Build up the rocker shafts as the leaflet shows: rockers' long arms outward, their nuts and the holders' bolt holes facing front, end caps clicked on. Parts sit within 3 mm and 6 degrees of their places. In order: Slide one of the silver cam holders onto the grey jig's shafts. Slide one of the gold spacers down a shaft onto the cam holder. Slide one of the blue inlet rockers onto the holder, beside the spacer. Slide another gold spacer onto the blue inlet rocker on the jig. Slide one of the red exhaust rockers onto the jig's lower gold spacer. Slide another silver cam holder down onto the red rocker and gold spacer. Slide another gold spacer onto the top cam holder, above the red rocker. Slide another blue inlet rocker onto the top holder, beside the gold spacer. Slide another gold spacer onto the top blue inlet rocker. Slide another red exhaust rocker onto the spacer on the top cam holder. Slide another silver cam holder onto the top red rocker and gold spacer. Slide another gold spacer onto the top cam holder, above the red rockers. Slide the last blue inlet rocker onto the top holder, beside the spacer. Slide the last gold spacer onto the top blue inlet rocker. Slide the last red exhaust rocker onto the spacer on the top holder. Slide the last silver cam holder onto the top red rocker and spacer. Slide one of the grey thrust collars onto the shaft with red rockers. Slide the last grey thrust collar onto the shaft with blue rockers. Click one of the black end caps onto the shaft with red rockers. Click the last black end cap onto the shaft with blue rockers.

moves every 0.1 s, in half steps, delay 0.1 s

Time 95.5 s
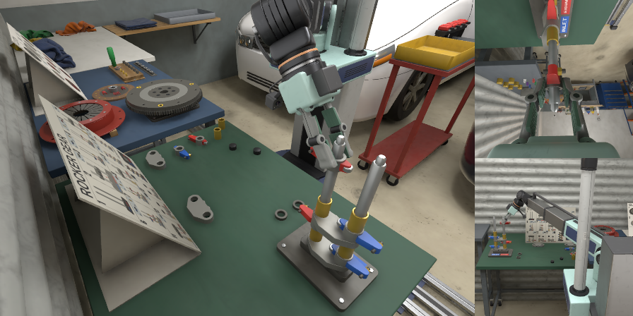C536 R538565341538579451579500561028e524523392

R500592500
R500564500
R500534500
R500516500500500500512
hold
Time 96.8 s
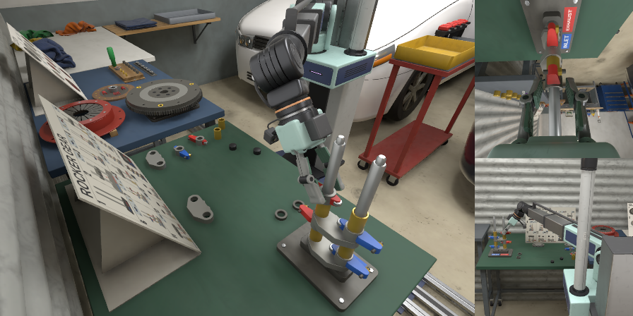C536 R538578341538579451579500561041e524535393

R473472534
R464464546
R454470552
R444484551
R427510549499502498500
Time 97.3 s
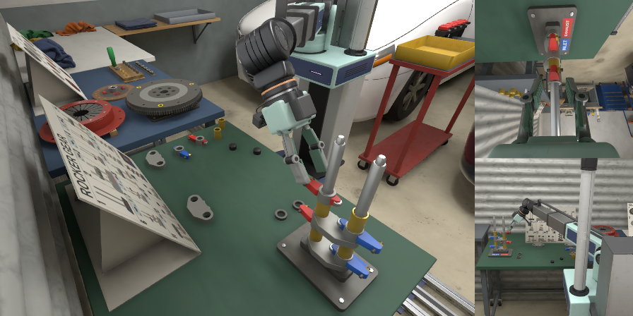C536 R530573350537579451579500561041e518530401

R410534548496502498515
R398556548495502496500
R391568543493502495500
R391574540494502494500
R390574538494502497500
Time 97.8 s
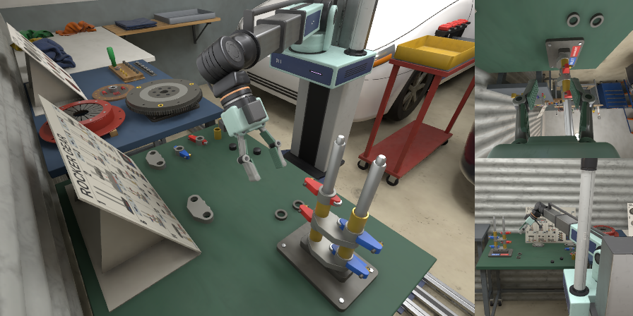C536 R509583360539576448580500560055e499541412

R392574537495502496500
R389572536495504496500
R388570535495504496500
R389568536495504499500
R397562534495502499500
